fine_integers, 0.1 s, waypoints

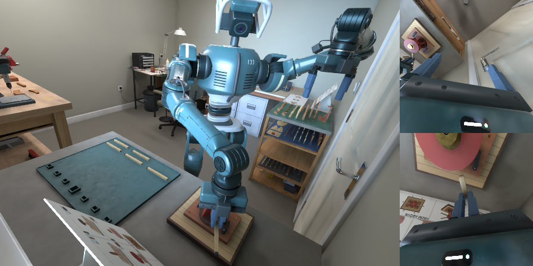R 622 -132 135, -1 0 -100, 19 98 0, 9. L 398 220 448, 0 0 -100, 0 100 0, 110. Base. Camera 944 -261 575, -88 15 -46, 11 99 10
62189,-13223,13541,-2968,-31205,-21,873,39848,21960,44768,-8,31413,-2,11000,0,0,0

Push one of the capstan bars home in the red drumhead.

62126,-13287,13599,-3084,-31265,25,886,39831,21994,44787,-9,31413,-3,11000,-26,13,-4
